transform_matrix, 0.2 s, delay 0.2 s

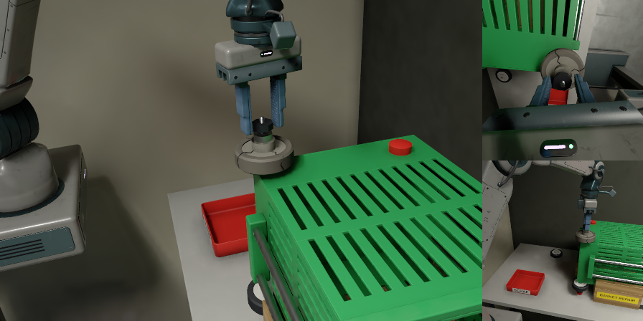R 489 -316 415, 0 0 -100, -99 -15 0, 40. Base. Camera 307 -927 691, 20 86 -47, 96 -27 -7
matrix: 0.152 -0.988 -0.003 0.489 -0.988 -0.152 0.002 -0.316 -0.003 0.003 -1.000 0.415; gripper: 0.040
base: 0.000 0.000 0.000

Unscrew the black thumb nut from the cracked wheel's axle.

matrix: -0.719 -0.695 -0.010 0.490 -0.695 0.719 -0.002 -0.317 0.008 0.005 -1.000 0.415
